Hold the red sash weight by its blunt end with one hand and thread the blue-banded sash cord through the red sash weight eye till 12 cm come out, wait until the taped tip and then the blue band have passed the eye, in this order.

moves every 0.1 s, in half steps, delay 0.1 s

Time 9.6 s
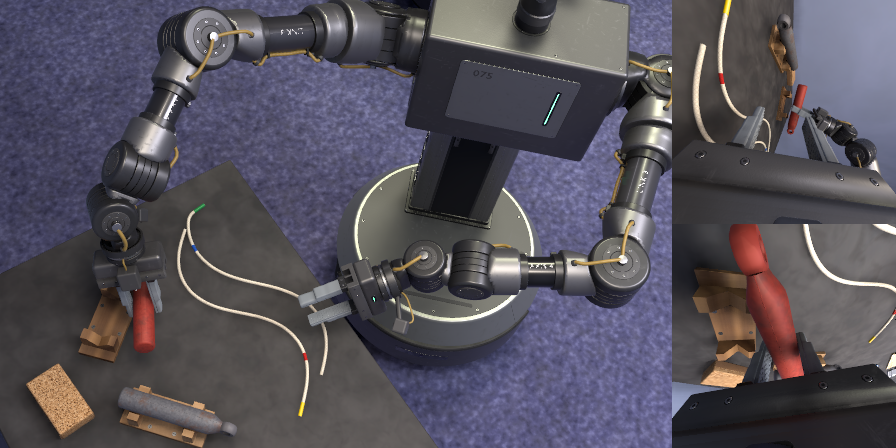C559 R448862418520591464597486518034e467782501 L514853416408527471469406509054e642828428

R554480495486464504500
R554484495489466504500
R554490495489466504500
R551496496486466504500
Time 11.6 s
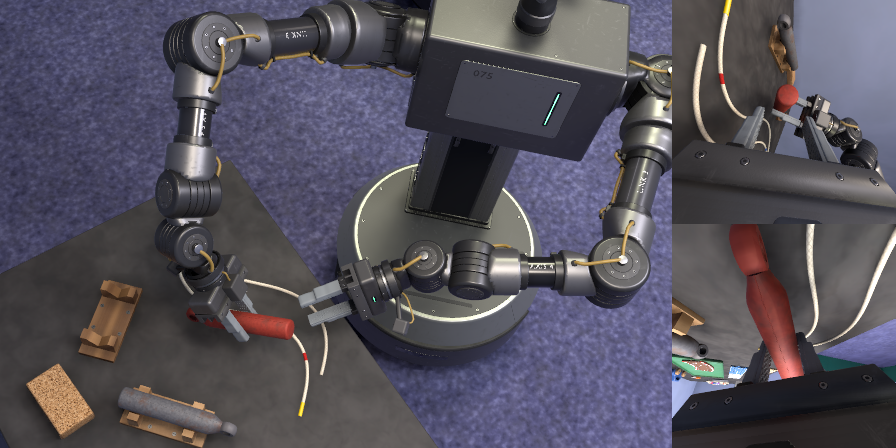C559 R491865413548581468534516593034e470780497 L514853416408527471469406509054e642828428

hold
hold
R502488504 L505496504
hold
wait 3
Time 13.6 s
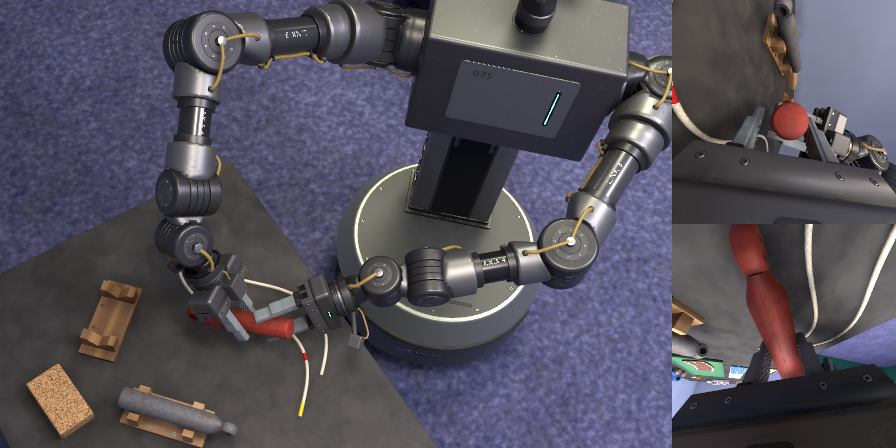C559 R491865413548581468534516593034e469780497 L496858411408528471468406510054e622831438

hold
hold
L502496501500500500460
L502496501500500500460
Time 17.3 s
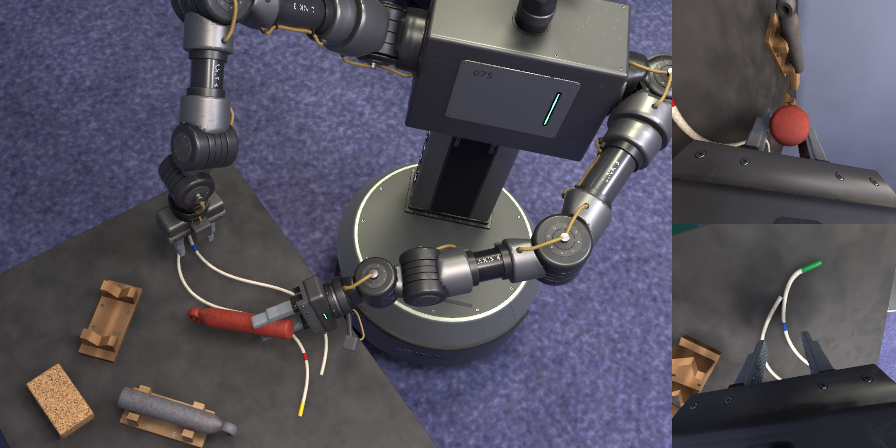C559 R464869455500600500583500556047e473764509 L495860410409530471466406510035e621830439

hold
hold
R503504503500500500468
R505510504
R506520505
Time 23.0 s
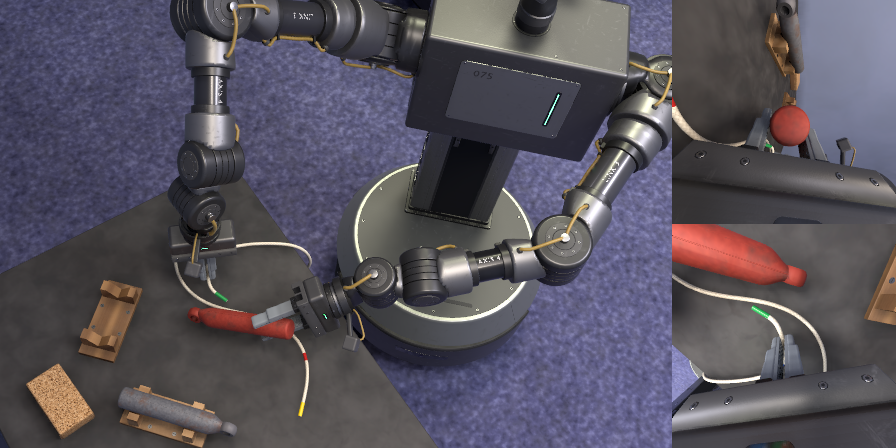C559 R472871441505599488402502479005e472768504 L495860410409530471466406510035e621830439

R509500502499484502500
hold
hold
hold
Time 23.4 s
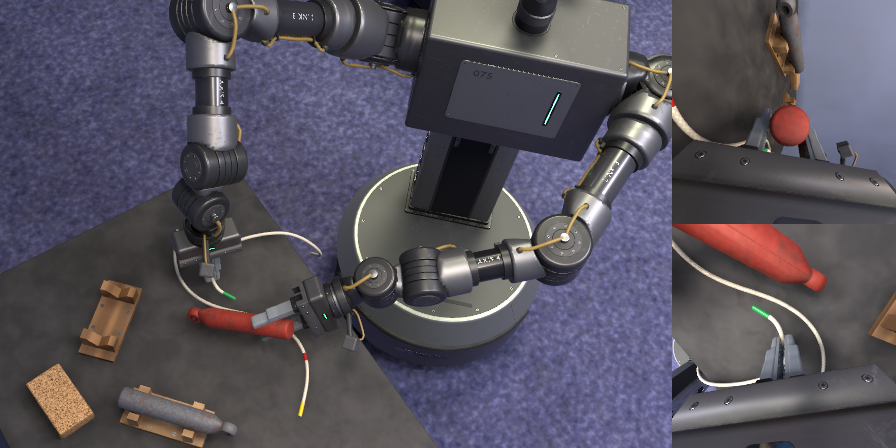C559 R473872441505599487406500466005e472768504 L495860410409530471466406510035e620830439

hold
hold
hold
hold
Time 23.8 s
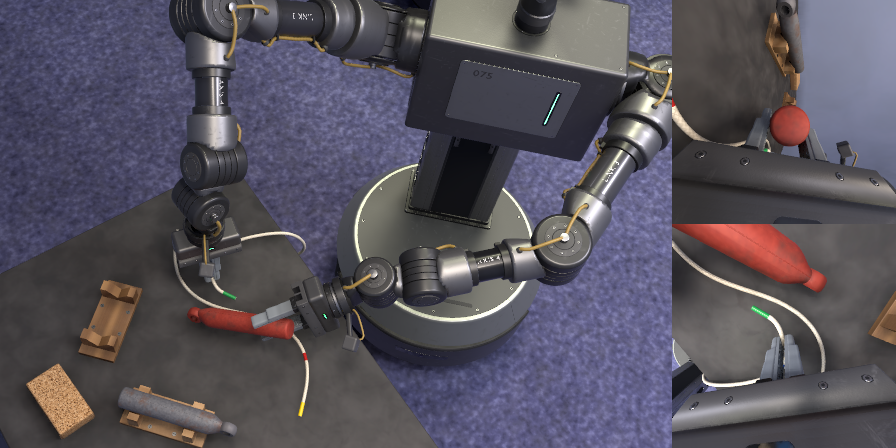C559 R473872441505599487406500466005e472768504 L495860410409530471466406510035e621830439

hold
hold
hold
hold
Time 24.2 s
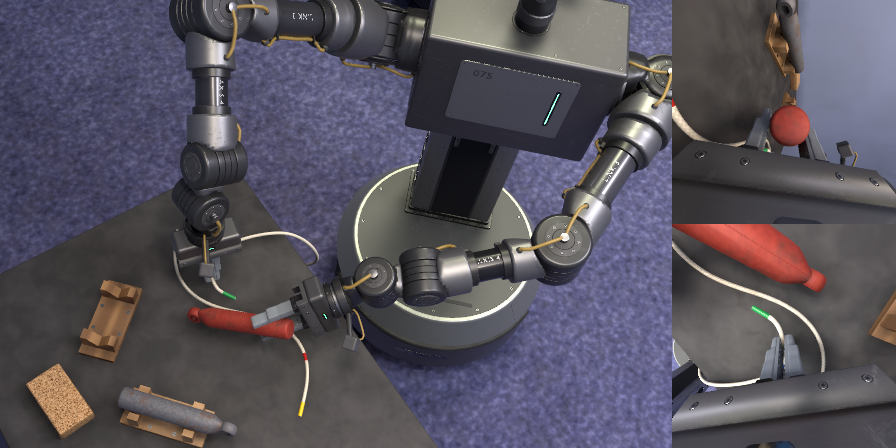C559 R473872441505599487406500466005e472768504 L495860410409530471466406510035e621830439

hold
hold
hold
hold
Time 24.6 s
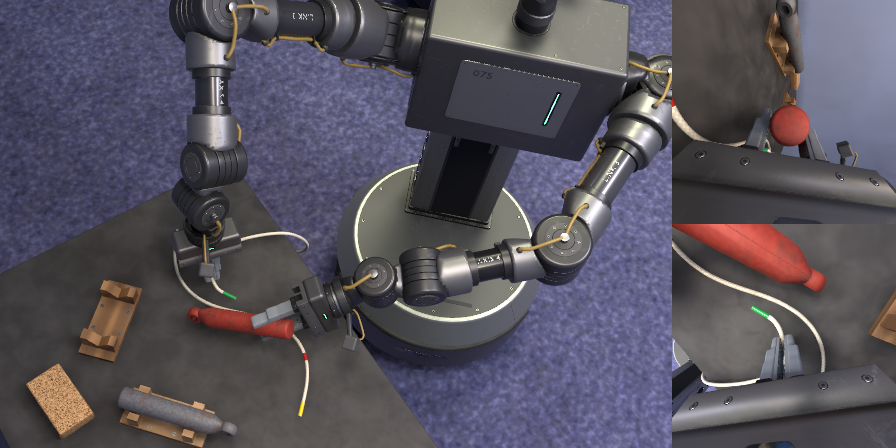C559 R473872441505599487406500466005e472768504 L495860410409530471466406510035e621830439

hold
hold
hold
hold
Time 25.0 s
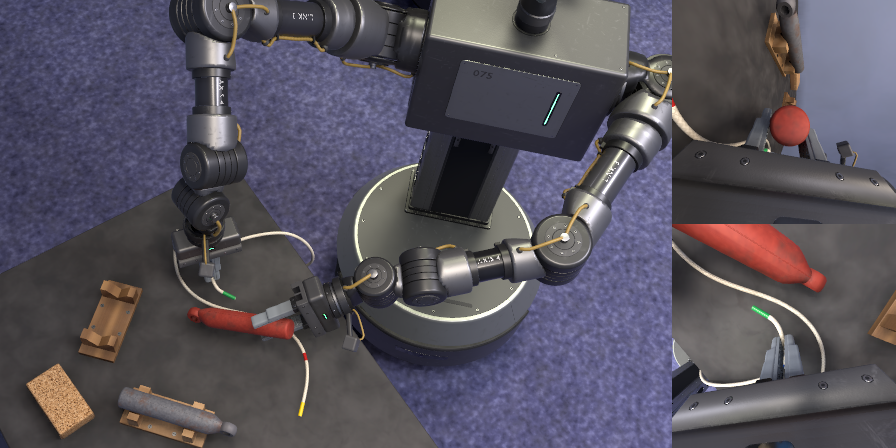C559 R473872441505599487406500466005e472768504 L495860410409530471466406510035e621830439

hold
hold
hold
hold
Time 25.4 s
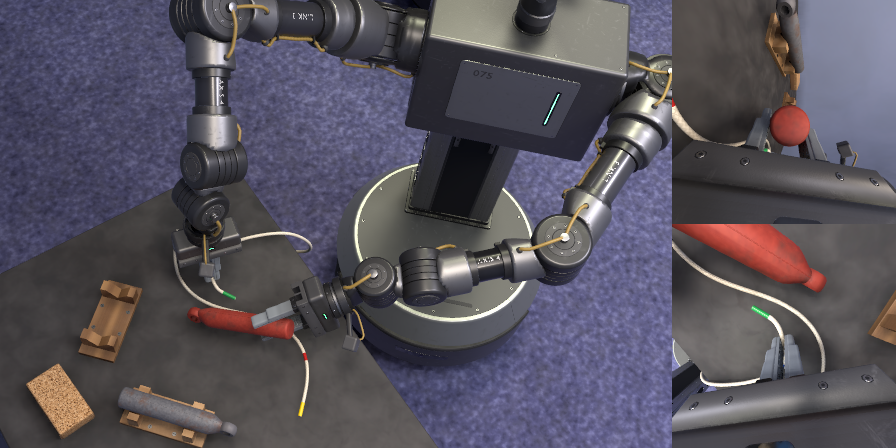C559 R473872441505599487406500466005e472768504 L495860410409530471466406510035e621830439

hold
hold
hold
hold
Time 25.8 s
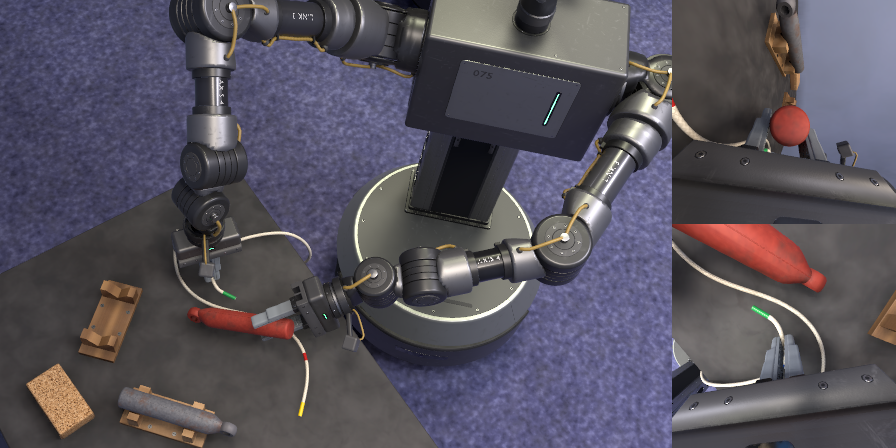C559 R473872441505599487406500466005e472768504 L495860410409530471466406510035e621830439

hold
hold
hold
hold
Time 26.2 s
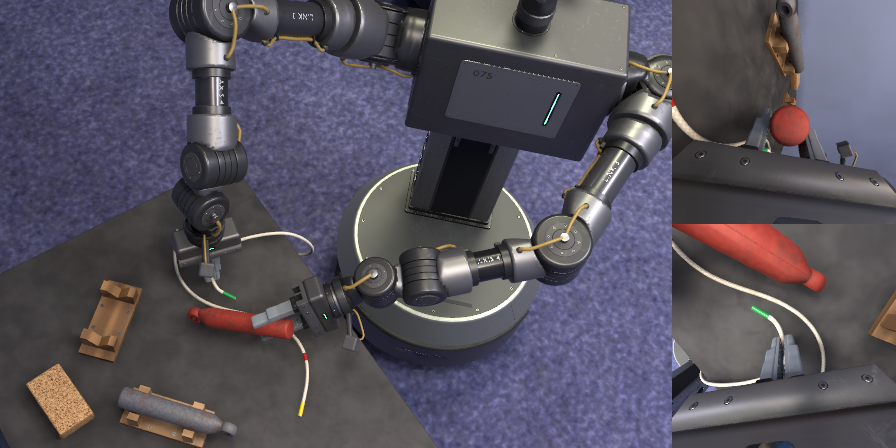C559 R473872441505599487406500466005e472768504 L495860410409530471466406510035e621830439

hold
hold
hold
hold
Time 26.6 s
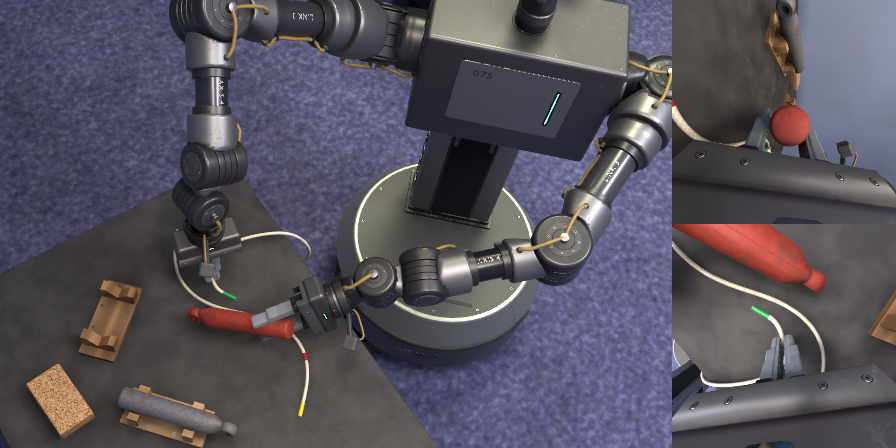C559 R473872441505599487406500466005e472768504 L495860410409530471466406510035e621830439

hold
hold
hold
hold
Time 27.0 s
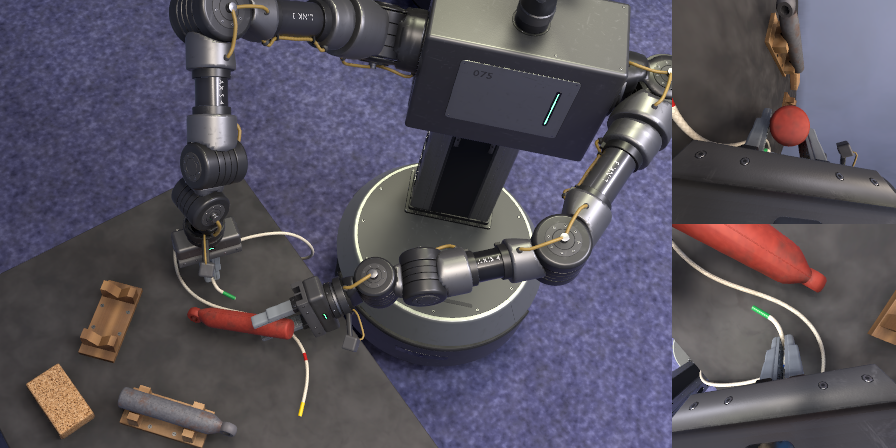C559 R473872441505599487406500466005e472768504 L495860410409530471466406510035e621830439

hold
hold
hold
hold
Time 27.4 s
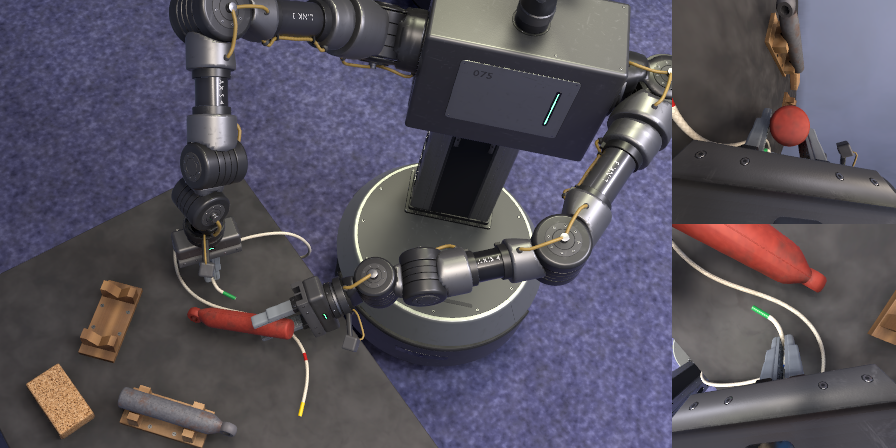C559 R473872441505599487406500466005e472768504 L495860410409530471466406510035e621830439

hold
hold
hold
hold
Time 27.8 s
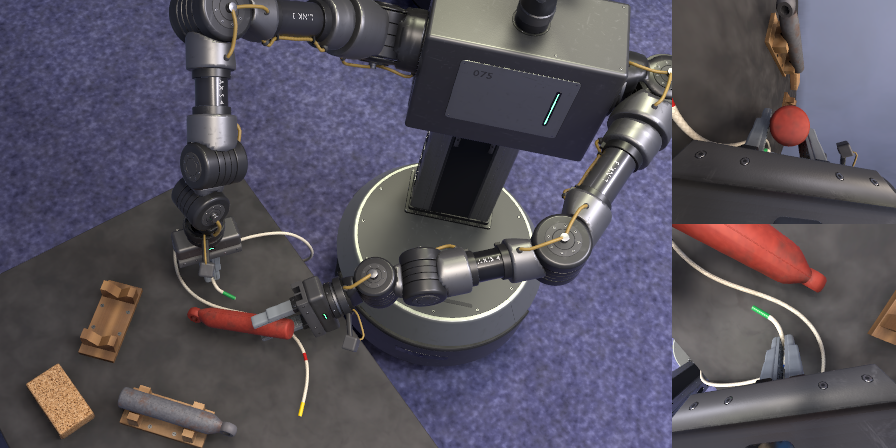C559 R473872441505599487406500466005e472768504 L495860410409530471466406510035e621830439

hold
hold
hold
hold
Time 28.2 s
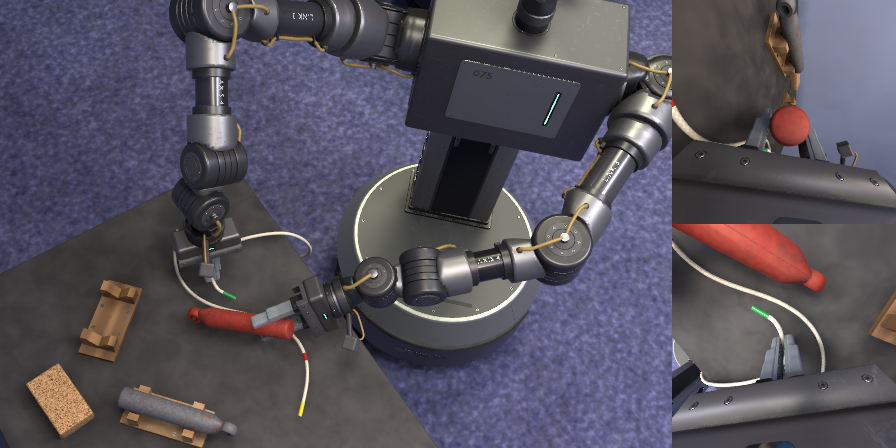C559 R473872441505599487406500466005e472768504 L495860410409530471466406510035e621830439

hold
hold
hold
hold
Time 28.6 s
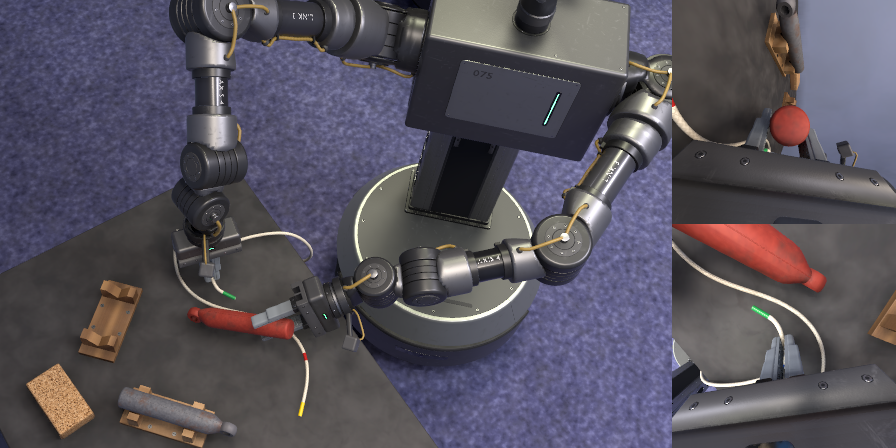C559 R473872441505599487406500466005e472768504 L495860410409530471466406510035e621830439

hold
hold
hold
hold
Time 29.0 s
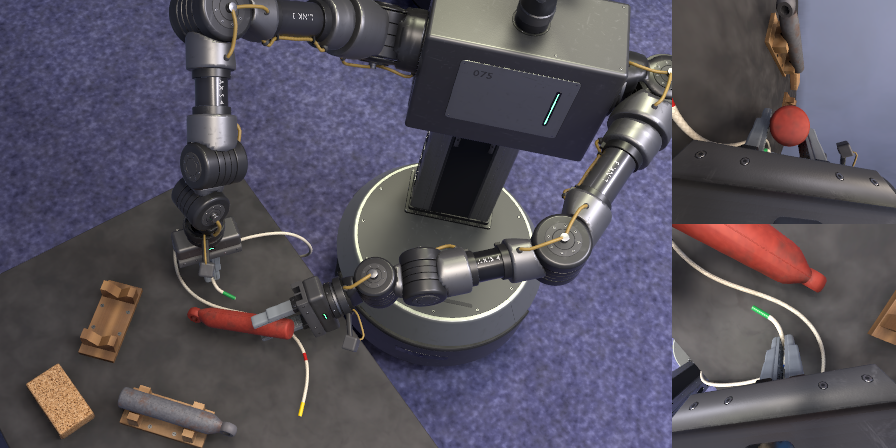C559 R473872441505599487406500466005e472768504 L495860410409530471466406510035e621830439

hold
hold
hold
hold
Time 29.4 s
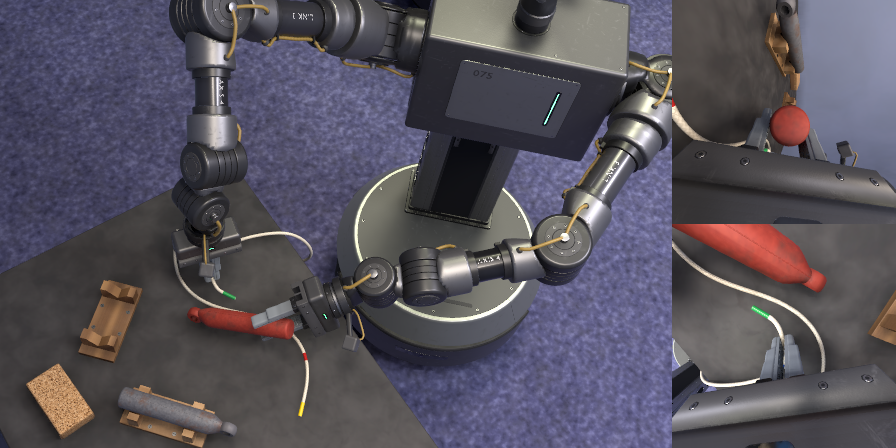C559 R473872441505599487406500466005e472768504 L495860410409530471466406510035e621830439

hold
hold
hold
hold
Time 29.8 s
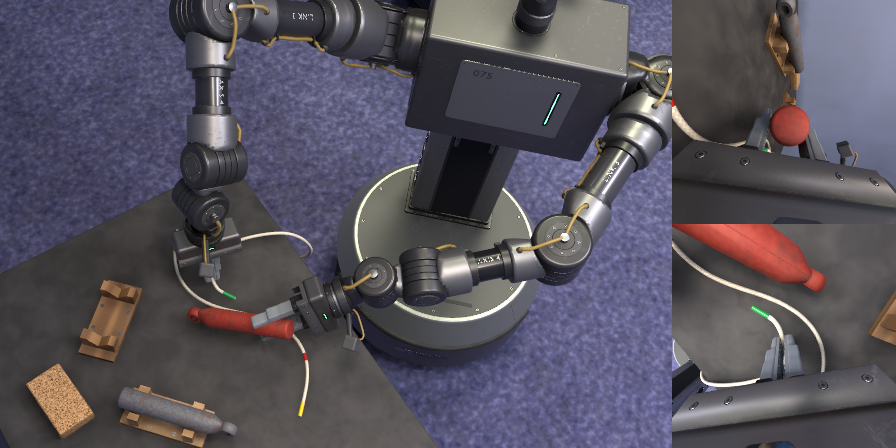C559 R473872441505599487406500466005e472768504 L495860410409530471466406510035e621830439

hold
hold
hold
hold
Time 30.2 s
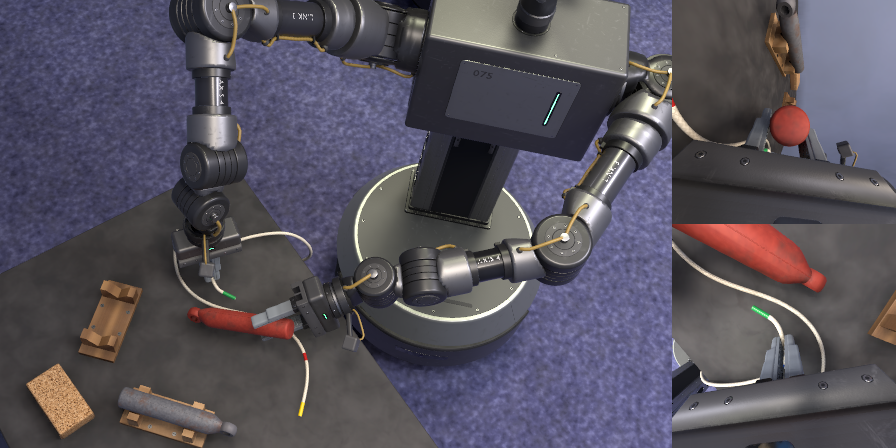C559 R473872441505599487406500466005e472768504 L495860410409530471466406510035e621830439

hold
hold
hold
hold
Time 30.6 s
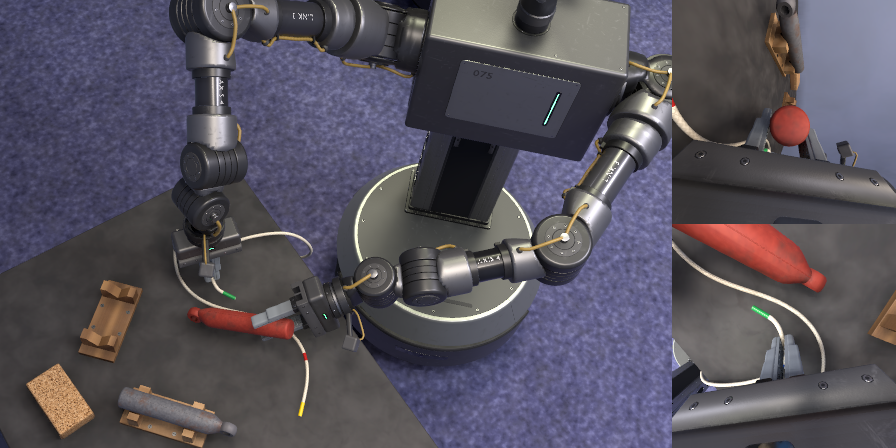C559 R473872441505599487406500466005e472768504 L495860410409530471466406510035e621830439

hold
hold
hold
R502498501498508499500
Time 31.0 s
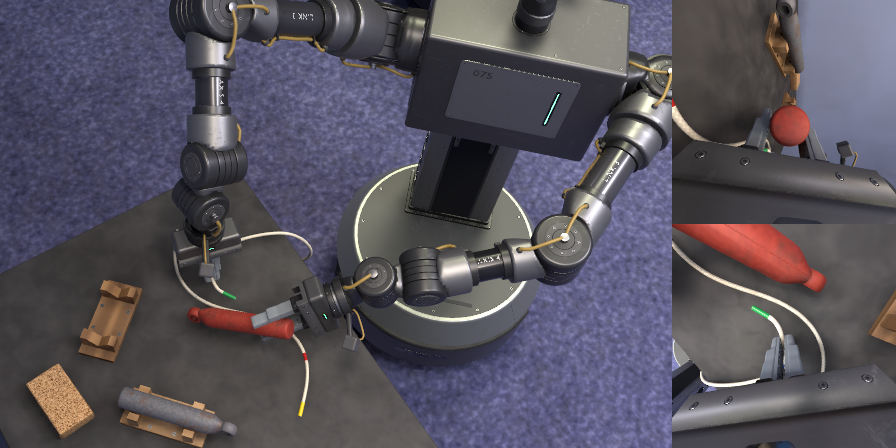C559 R473872441505599487406500466005e472768504 L495860410409530471466406510035e621830439

R502498501498516499500
R504498501498528496500
R504496501496536492500
R504498501495542491500
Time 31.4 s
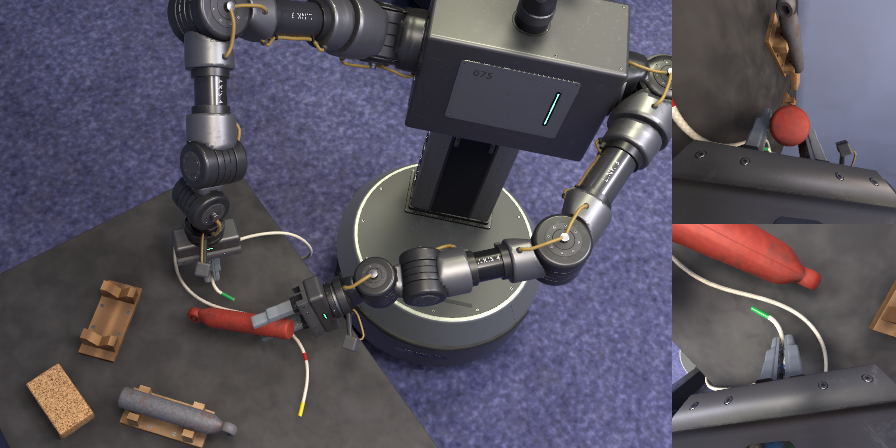C559 R473872440505599486403502476005e472769505 L495860410409530471466406510035e621830439

R504498501496544489500
R504498501498546490500
R504498501498548490500
R506498500496546489500
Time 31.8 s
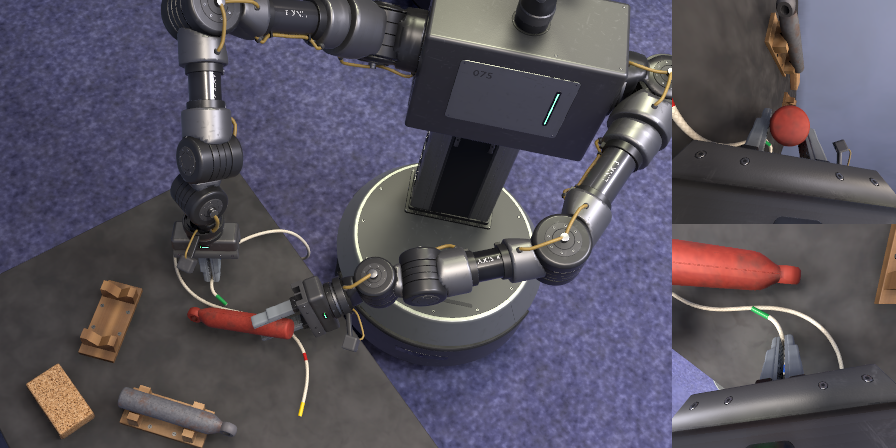C559 R473872440507598482401509507005e468772509 L495860410409530471466407510035e621830439

R506498500496546486500
R504498501497546487500
R504498501499546486500
R506496500499546486500
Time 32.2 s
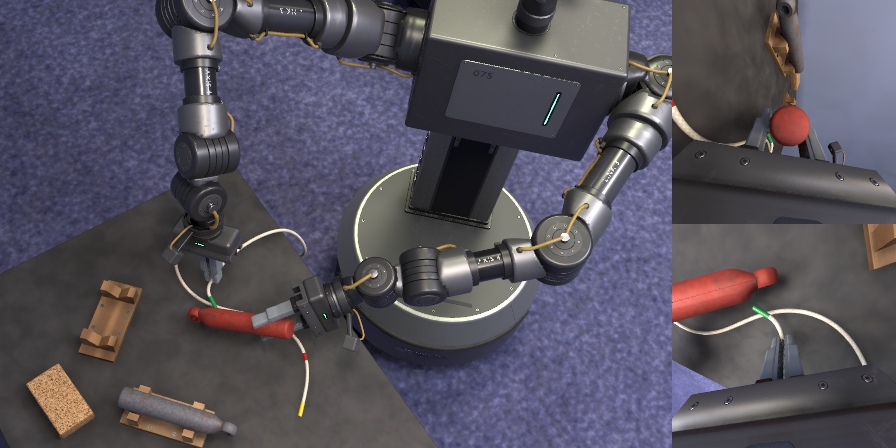C559 R474872440509597477409518538005e465774512 L495860410409530471466407510035e621830439

R504498501499546486500
R504498501497542487500
R504498501497536487500
R504496501498526490500
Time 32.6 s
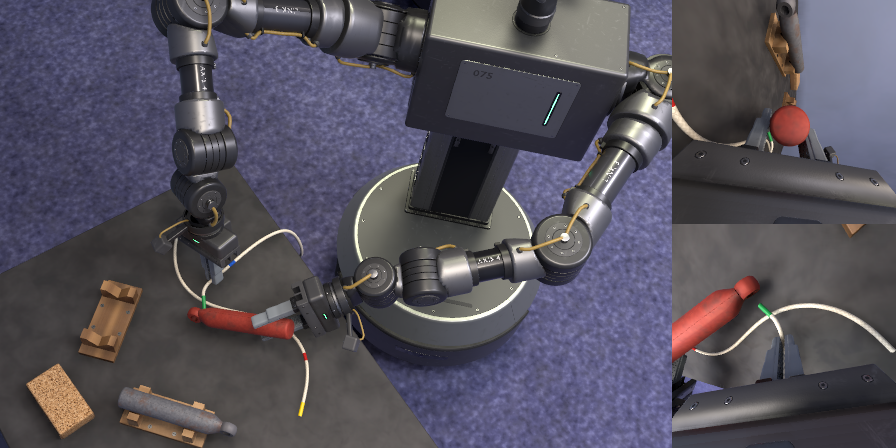C559 R475872440511596473428526564005e463777515 L495860410409530471466406510035e621830439

R504496501500518494500
R503496503500510497500
hold
R502498501
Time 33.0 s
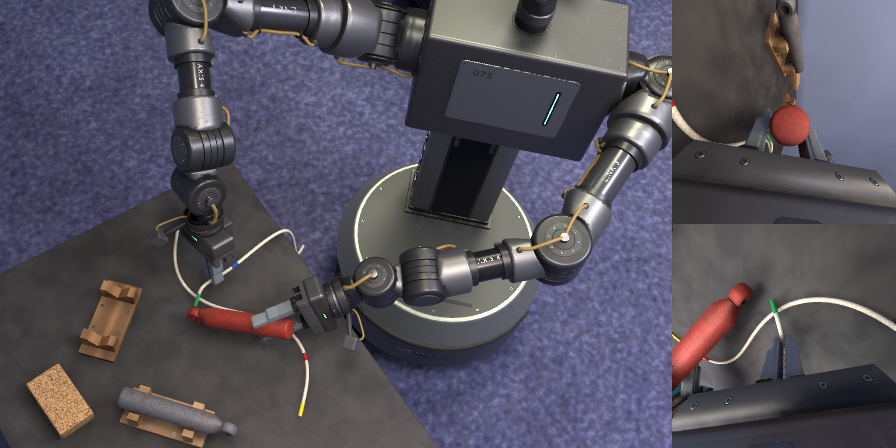C559 R475872440511595471439530574005e461779517 L495860410409530471466406510035e621830439

hold
hold
hold
hold
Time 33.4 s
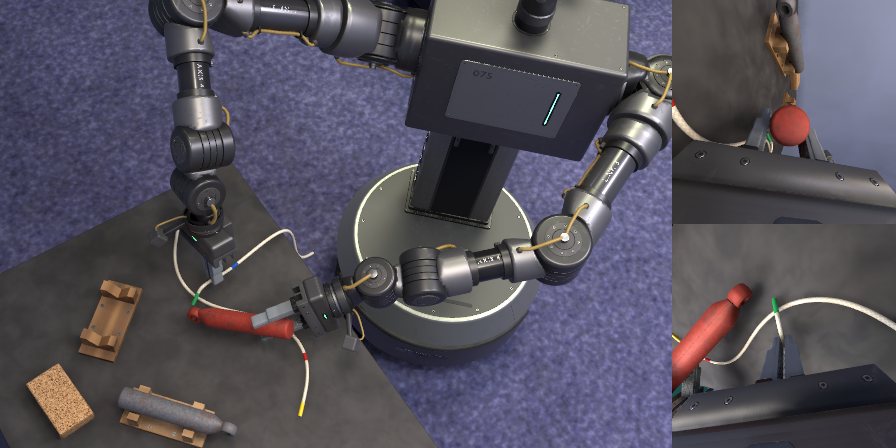C559 R475872440512595471440530574005e461779517 L495860410409530471466406510035e621830439

hold
hold
hold
R504490501493498499500 L504486501505498504500
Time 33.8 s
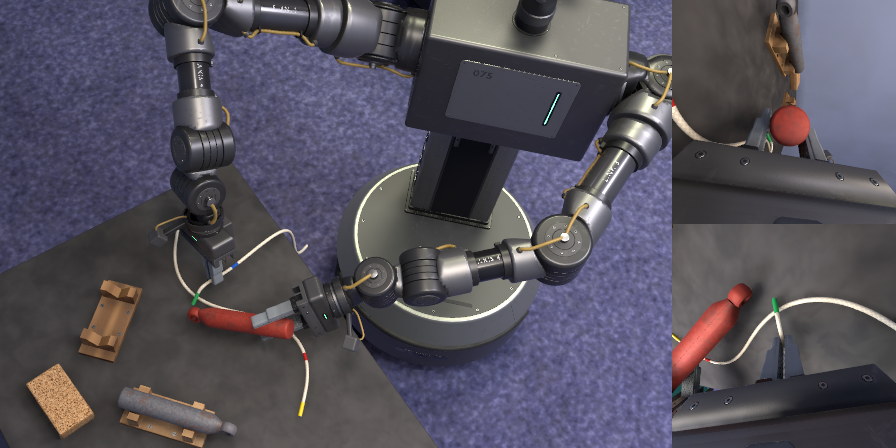C559 R475872440512595471440530574005e461779517 L495860410409530471466406510035e621830439

R504484498487496497500 L506482502509496502500
R504476498478494495500 L509474502512494502500
R504472498474490494500 L509474502516492500500e504482495
R507466498468490491500 L510470501518488500500e501476496
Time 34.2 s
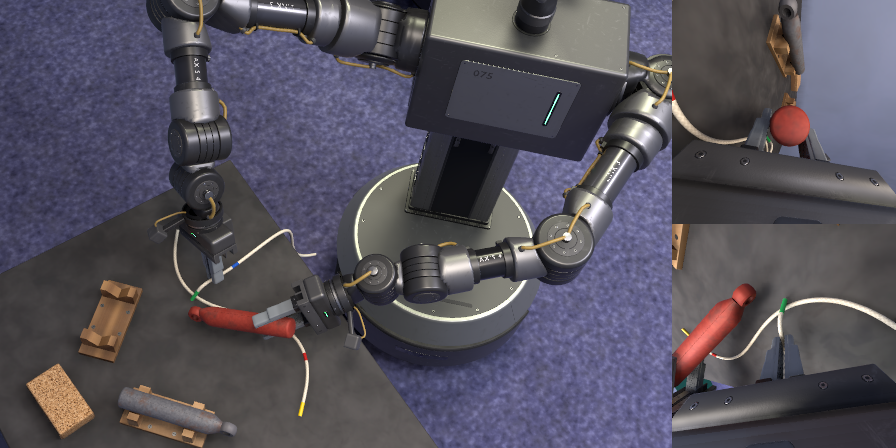C559 R475870439514592463438537569005e459781523 L495858410410533470465407505035e621829438

R508464496465490492500 L510464503518488500500
R511466499467490493500 L513466503517488499500
R510470501470492496500 L512468502516490500500
R510478501479494498500 L510478501512492502500
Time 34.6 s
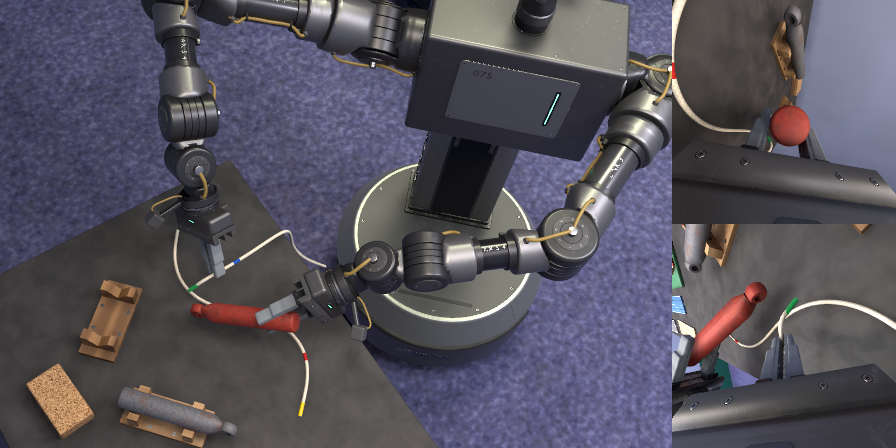C559 R476863438522581445436555555005e454791537 L497853410414540467461408490035e620823438

R507484501486496498500 L504482501507496504500
R504490501493498499500 L503486500505498504500
L504490501503498505500
hold
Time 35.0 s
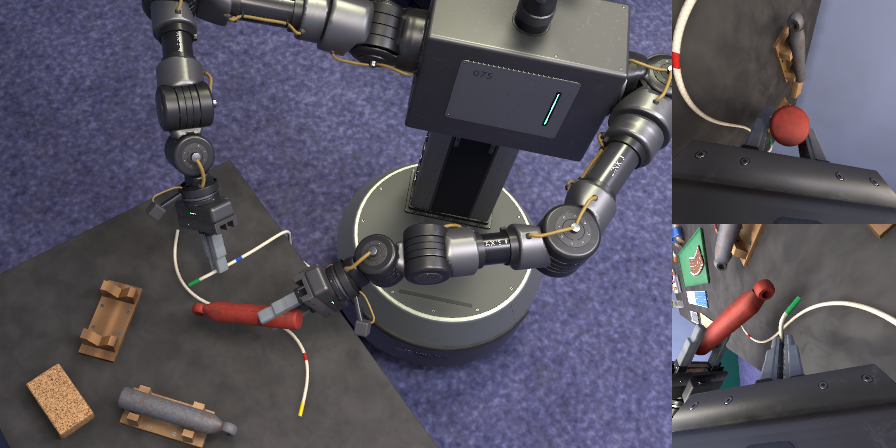C559 R477860438525574437436561546005e452799544 L498851410416543467461410483035e620821438

hold
L502492501499500507500
hold
L503492503
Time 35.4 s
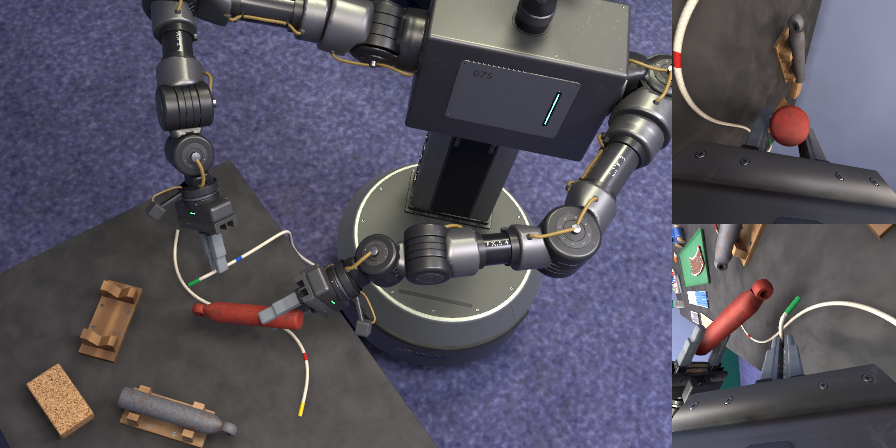C559 R477860438525574437436561546005e452799544 L498851410416542466462409482035e620822438

hold
hold
hold
hold
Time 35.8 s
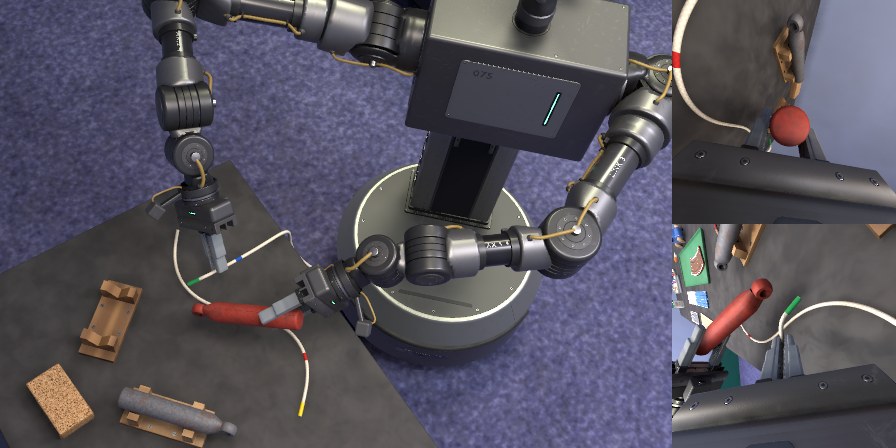C559 R477860438525574437436561546005e452799544 L498851410416542466462409483035e620822438

hold
hold
hold
hold
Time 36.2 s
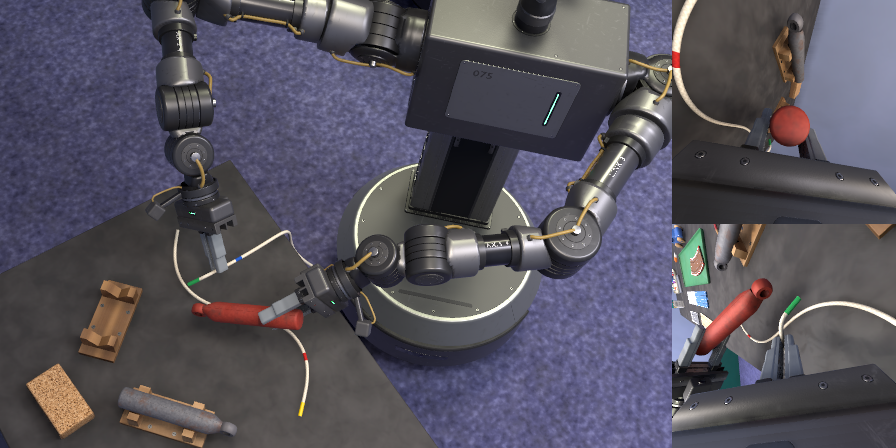C559 R477860438525574437436561546005e452799544 L498851410416542466462409483035e620822438

hold
R500494506497496503500 L502488507502500504500
R498492512498494506500 L503486513503498505500
R497488519496490507500 L503482521505496504500
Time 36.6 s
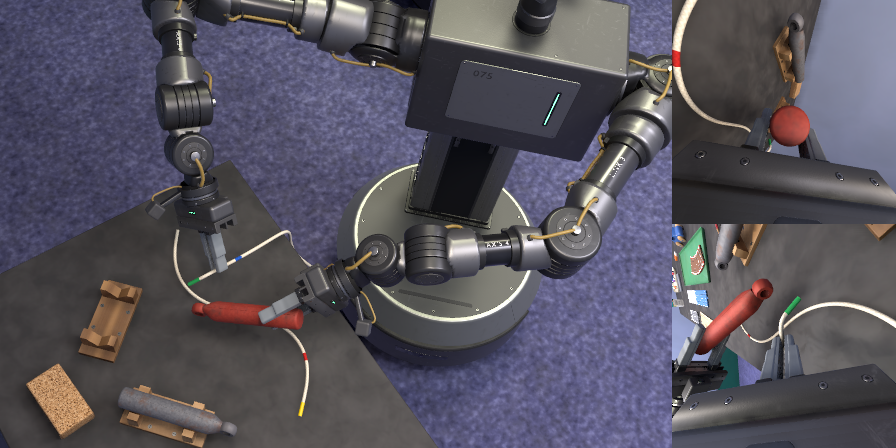C559 R477860439525573437434561544005e452799544 L498850410416542466462409482035e620822438

R495486522497488510500 L505482525506496502500
R495484525495484512500 L505478528506496502500
R495484525497484513500 L504478529506494505500
R495486525498486512500 L504480527505494504500
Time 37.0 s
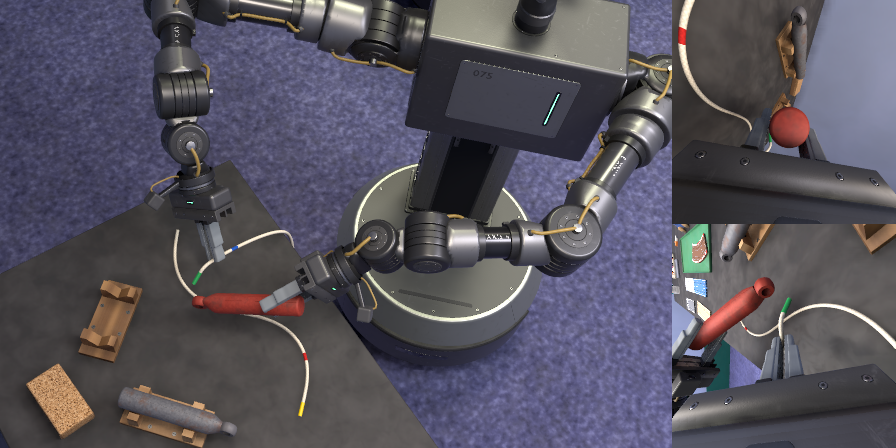C559 R476858443526573437426557536005e451804548 L499848415417544465462410477035e620821438

R495488522497488510500 L503482524505496504500
R496490517496490507500 L504484517505496504500
R498492512498492506500 L504488514
L504490508502498504500
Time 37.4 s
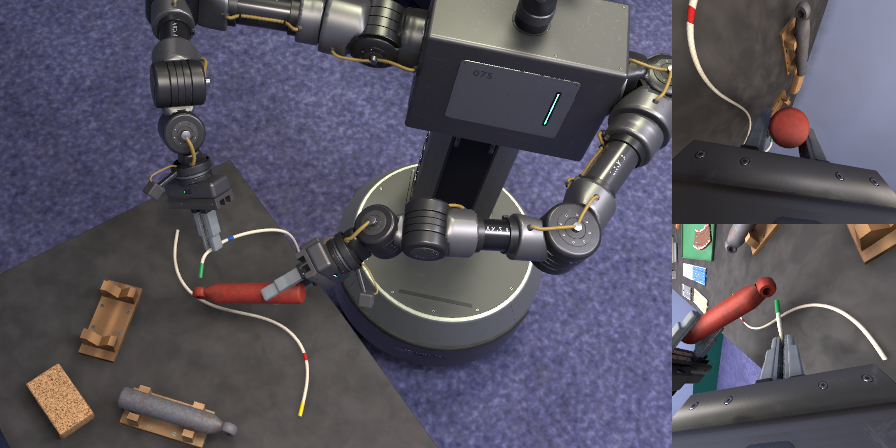C559 R474856447527574438420553529005e451811551 L499846419418545464463411473035e619820439

hold
hold
hold
hold
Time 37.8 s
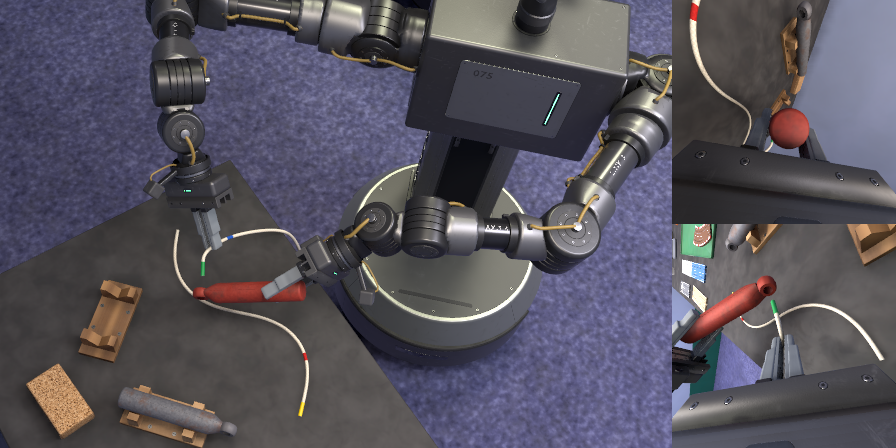C559 R474856447527574438420552528005e451811551 L499846420419545464463411472035e619820439

hold
L502490501
hold
hold
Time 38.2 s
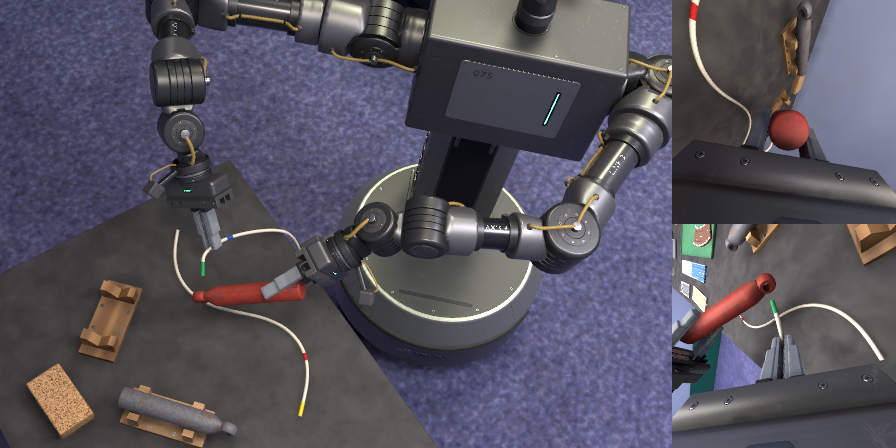C559 R474856447527574438420552528005e451811551 L499846420419546464463411472035e619820439

hold
hold
hold
hold
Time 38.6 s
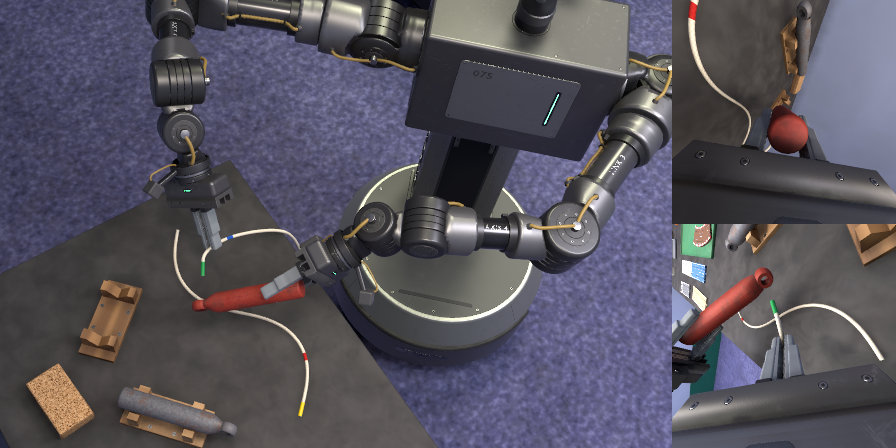C559 R474856447527574438420552528005e451811551 L499846420419546464463411472035e619820439

hold
hold
hold
hold
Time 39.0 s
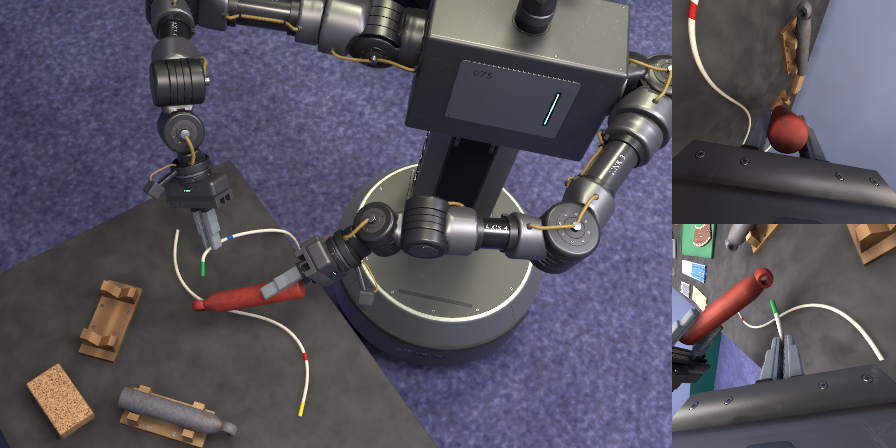C559 R474856447527574438420552528005e451811551 L499846420419546464463411472035e619820439

hold
hold
hold
hold
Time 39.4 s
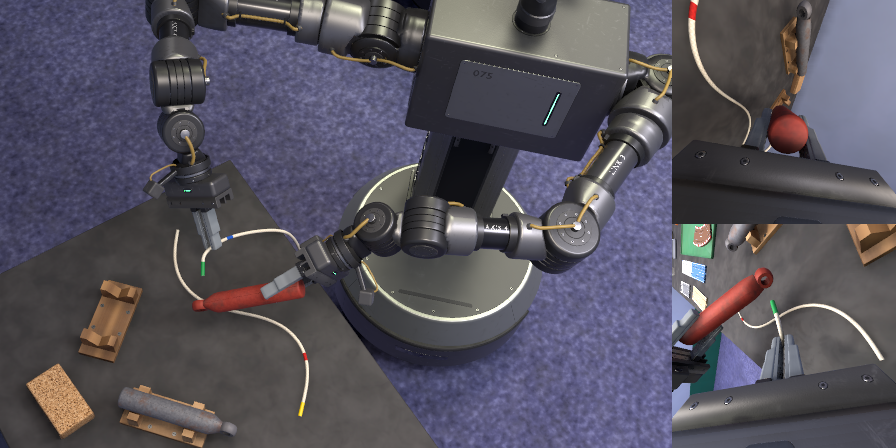C559 R474856447527574438420552528005e451811551 L499846420419546464463411472035e619820439

hold
hold
hold
hold
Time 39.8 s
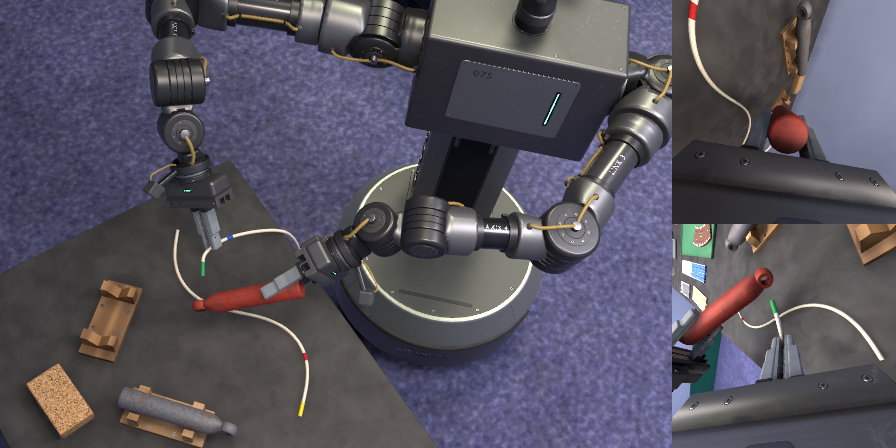C559 R474856447527574438420552528005e451811551 L499846420419546464463411472035e619820439

hold
hold
L504492508486506504500
L504490514475510502500
L504490517477510502500
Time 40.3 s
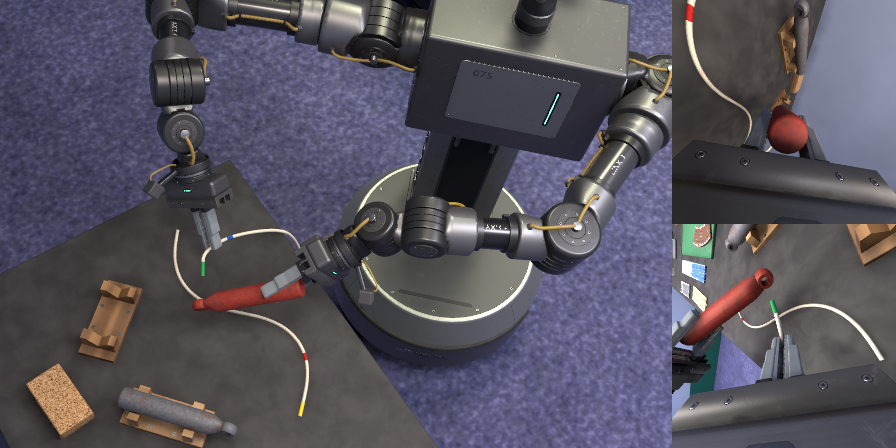C559 R474856447527574438420552528005e451811551 L499846420418544463462410478035e619820439

L504488517489504504500
L503490521493502505500
L504488527492504506500
L505488528491504505500
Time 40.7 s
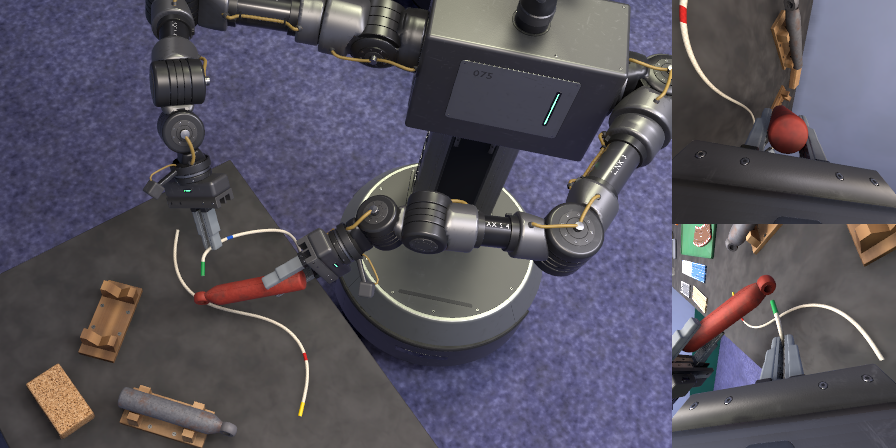C559 R474856447527574438420552528005e451811551 L499846424417541462461409487035e620819438

L505488525492504504500
L503490521495502503500
L503490515496502505500
Le500488500
